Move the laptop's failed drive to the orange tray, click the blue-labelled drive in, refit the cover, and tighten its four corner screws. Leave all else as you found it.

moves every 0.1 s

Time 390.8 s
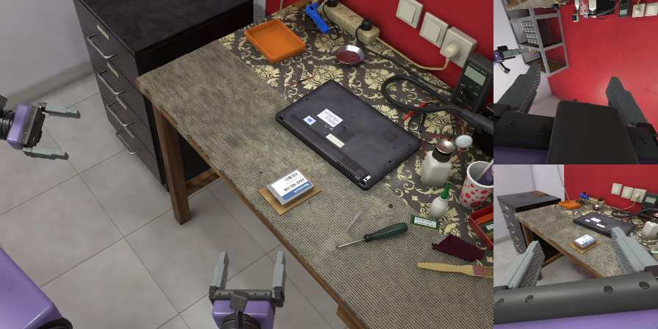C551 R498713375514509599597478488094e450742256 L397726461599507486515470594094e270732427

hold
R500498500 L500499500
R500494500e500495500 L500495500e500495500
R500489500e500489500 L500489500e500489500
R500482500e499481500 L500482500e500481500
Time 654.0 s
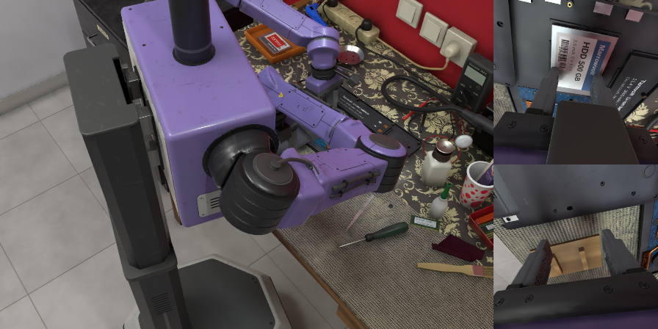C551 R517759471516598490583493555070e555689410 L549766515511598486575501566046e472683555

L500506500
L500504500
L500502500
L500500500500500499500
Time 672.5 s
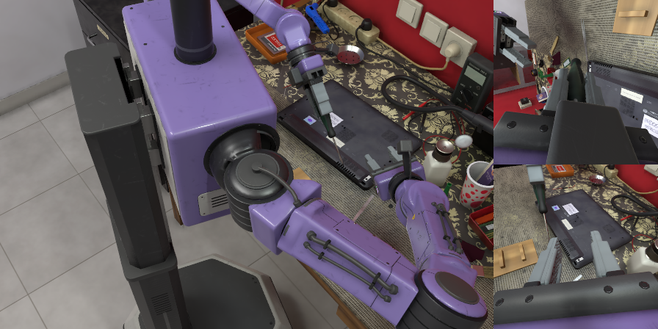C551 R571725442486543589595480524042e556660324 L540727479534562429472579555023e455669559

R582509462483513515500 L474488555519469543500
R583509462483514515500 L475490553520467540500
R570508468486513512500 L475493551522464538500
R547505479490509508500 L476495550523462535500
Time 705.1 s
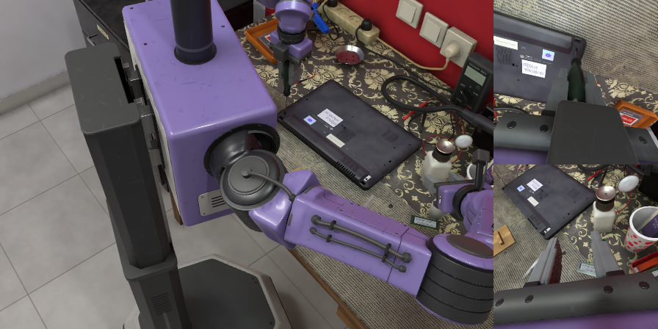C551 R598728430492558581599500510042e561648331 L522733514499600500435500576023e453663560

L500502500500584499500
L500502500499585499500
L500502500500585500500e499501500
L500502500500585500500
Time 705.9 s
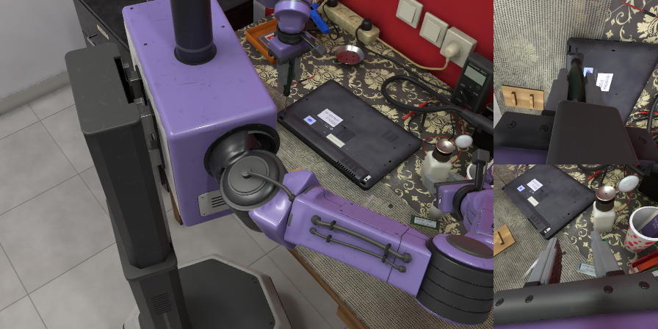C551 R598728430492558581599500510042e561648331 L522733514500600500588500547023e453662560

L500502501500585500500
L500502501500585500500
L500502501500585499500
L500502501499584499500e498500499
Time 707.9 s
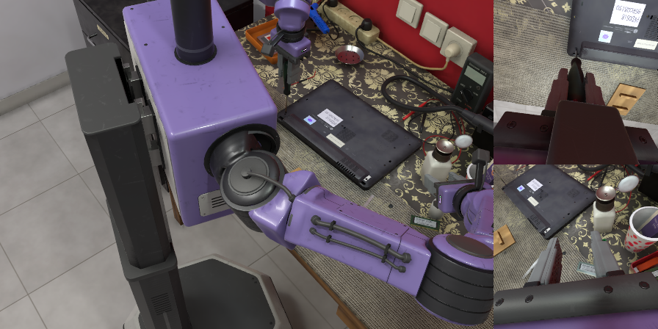C551 R598728430492558581599500510042e560648331 L522732515500600499571500430023e453660560

L500500499500417500500
L500500500500416500500
L500500499500416500500
L500500499500416500500
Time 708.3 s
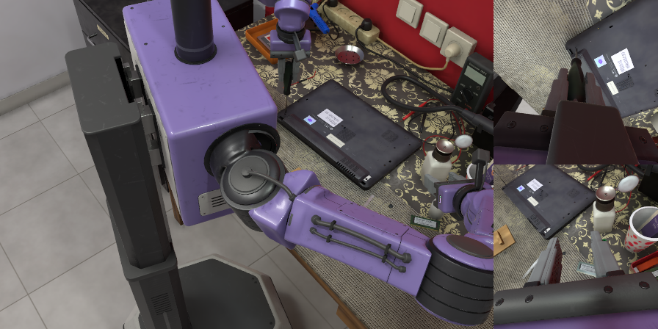C551 R598728430492558581599500510042e560648331 L522733515500600500599500511023e453661560

L501499499500416500500
L501499500500416500500
L501500500500416500500
L500500500500416500500e499504499
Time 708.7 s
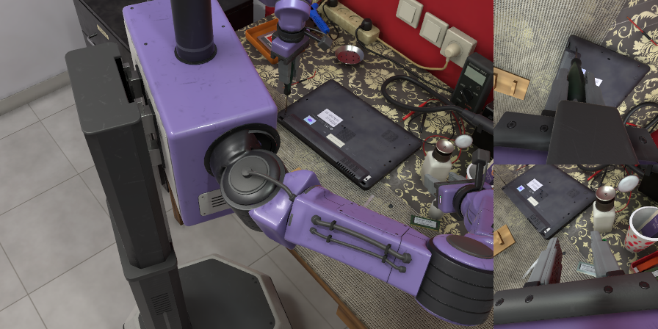C551 R598728430492558581599500510042e560648331 L522732514500600500554500584023e453661560

L500500500500416500500
L500500500500415500500
L501500501500415500500
L500500501500415500500
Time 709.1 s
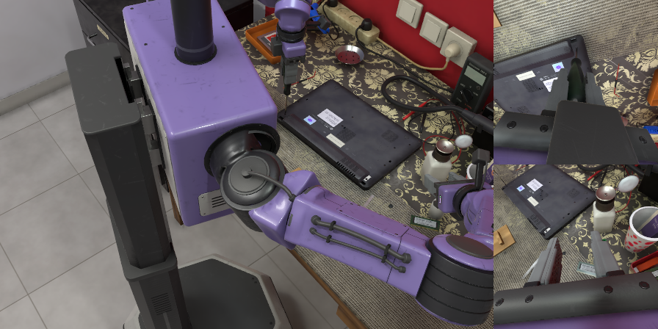C551 R598728430492558581599500510042e560648331 L522732515500600500467500594023e453662560

L500500501500416500500
L500500501500416501500
L500500501500416501500
L500500501500416501500
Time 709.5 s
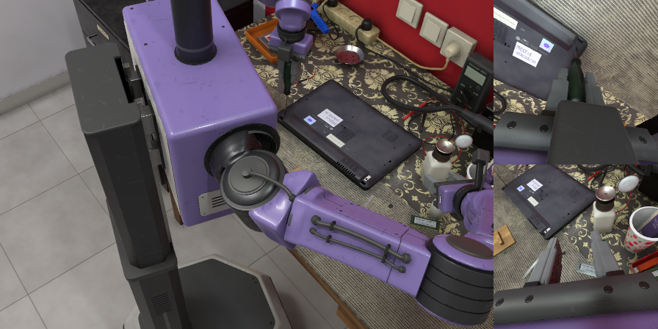C551 R598728430492558581599500510042e560648331 L522733515500600500406500533023e453662560

L499499500500416500500e499504498
L499499500500416500500
L499500500500415500500
L499500500500415500500
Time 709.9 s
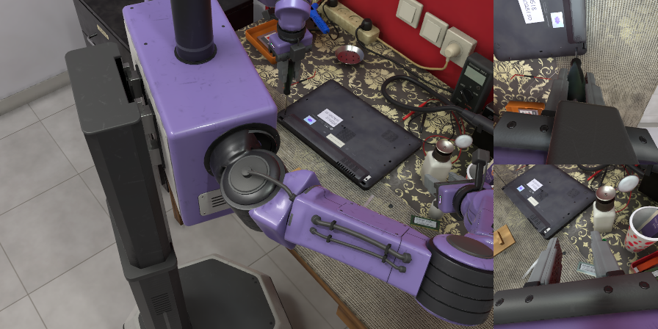C551 R598728430492558581599500510042e560648331 L522732515500600500415500447023e452663560

L499500500500419500500
L500500500500441500500
L500500500500465500500
hold
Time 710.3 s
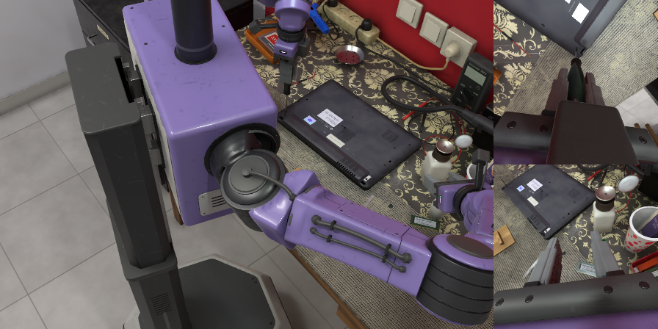C551 R598728430492558581599500510042e560648331 L522733515500600500459500409023e452664560

hold
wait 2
L499500500
L499501500
L499502500
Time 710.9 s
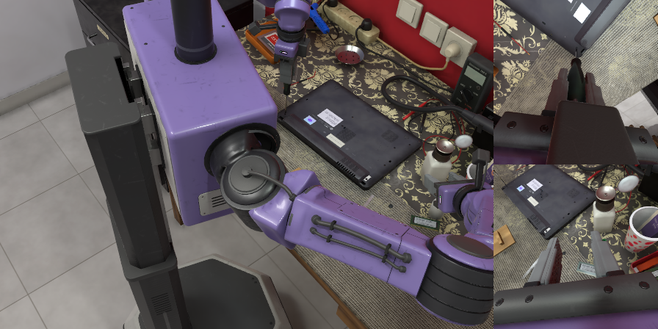C551 R598728430492558581599500510042e560648331 L522733515500600500463500407023e452664560

L499503500500504500500
L500503500500524500500
L500502500500549500500
L501501500500569500500
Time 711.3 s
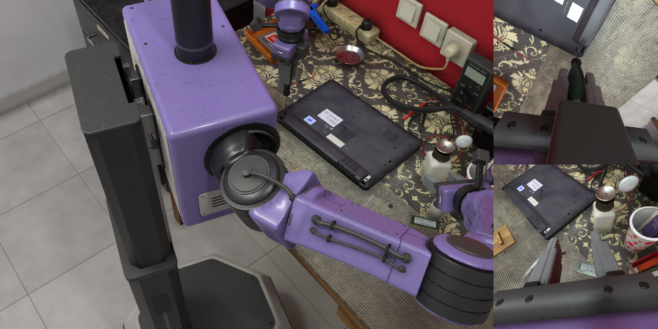C551 R598728430492558581599500510042e560648331 L522733515500600500439500421023e452663560

L501502500500579500500
L501502500500582500500e500502500
L500502500499583500500
L500502500499584499500
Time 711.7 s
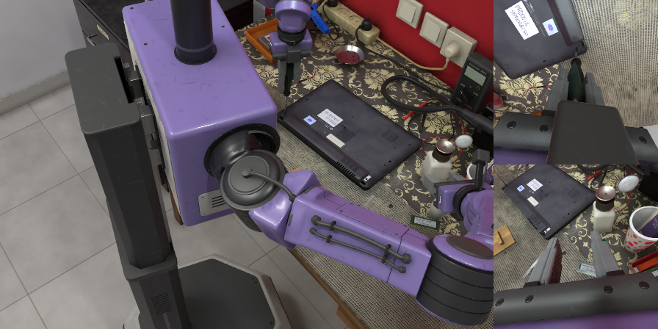C551 R598728430492558581599500510042e560648331 L522733515500600500400500496023e453663560

L500502499499584499500
L500502499500584499500
L500502499500584500500
L500502499500584500500
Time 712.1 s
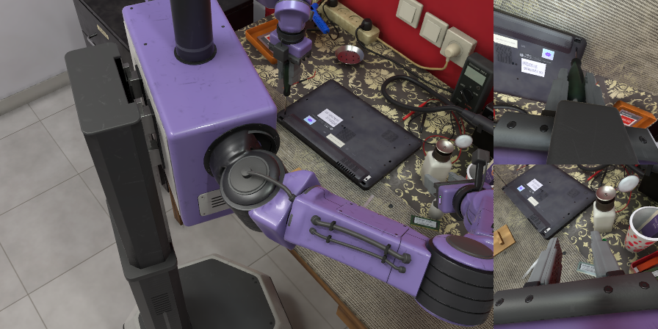C551 R598728430492558581599500510042e560648331 L522733515500600500434500575023e453663560

L500502499499585500500
L499502500499585500500
L499502500499585500500
L499502500499584500500e499500500
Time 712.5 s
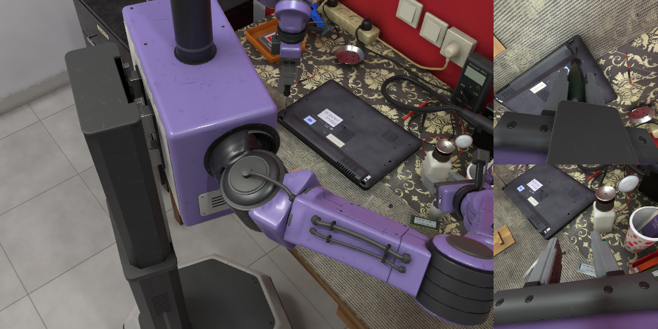C551 R598728430492558581599500510042e560648331 L522733515500600499518501598023e453662560

L499502500500584500500
L499502500500584500500
L499502500500584499500
L499502500499584500500
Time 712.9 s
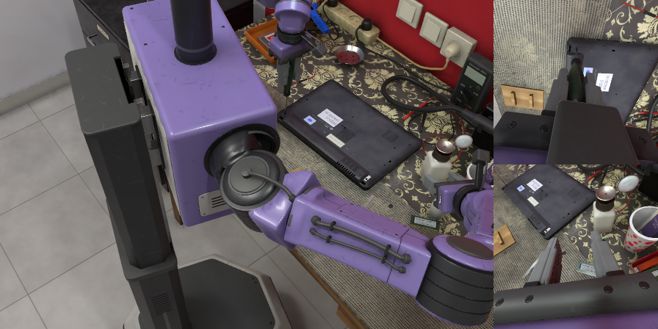C551 R598728430492558581599500510042e560648331 L522733514499600500588501548023e453662560

L499502501499584500500
L499502501499585500500
L499502501499585500500e498501499
L499502501500584499500
